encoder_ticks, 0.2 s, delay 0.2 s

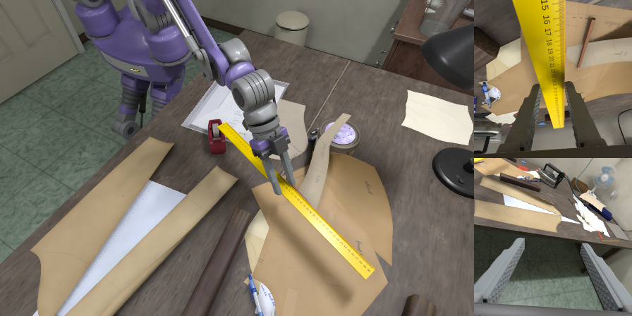R joints 6 -14 110 71 66 65, 390 -12 310, 44 82 -37, 87 -29 40, 80. L joints 62 36 120 5 53 6, 280 808 99, 22 51 -83, -92 39 0, 33. Torso joints 270. Camera 636 888 677, -51 -30 -80, -50 87 -1
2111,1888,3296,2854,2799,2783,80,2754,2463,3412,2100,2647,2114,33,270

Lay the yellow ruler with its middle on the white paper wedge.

2112,1888,3296,2854,2799,2782,80,2754,2456,3410,2101,2638,2115,27,270
